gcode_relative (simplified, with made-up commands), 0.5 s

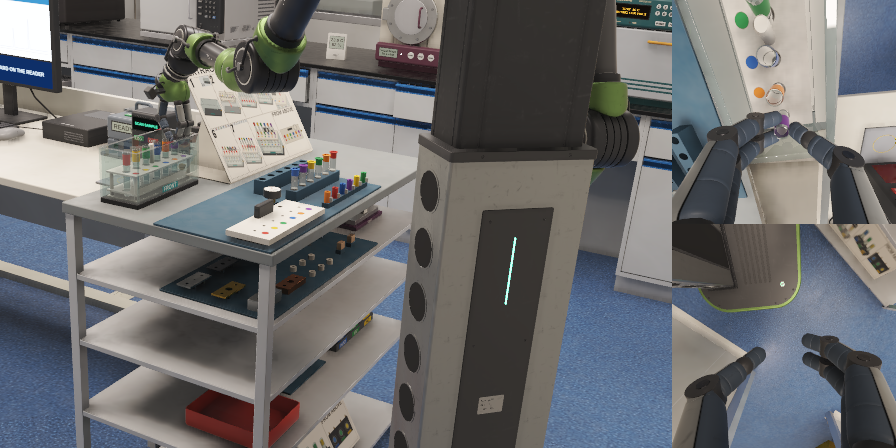R 151 -223 713, 0 0 -100, 100 0 0, 39, tips 0 -29 145, 12 28 147, -12 28 147. L 697 400 974, -2 -2 -100, 83 56 -2, 7, tips 0 13 145, 12 -11 146, -12 -11 147. Base. Camera -1176 649 1435, 89 -32 -33, -31 -95 7

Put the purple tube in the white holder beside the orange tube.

T1 G91 G1 X0.0 Y0.0 Z0.0 A0.0 B0.0 C0.0 S39.6
T2 G91 G1 X-9.8 Y-4.5 Z27.6 A0.0 B0.0 C0.2 S24.1
T2 M100 (thumb) 0.0 10.0 0.7
T2 M100 (index) 0.0 -10.7 0.6
T2 M100 (middle) 0.0 -11.7 0.6
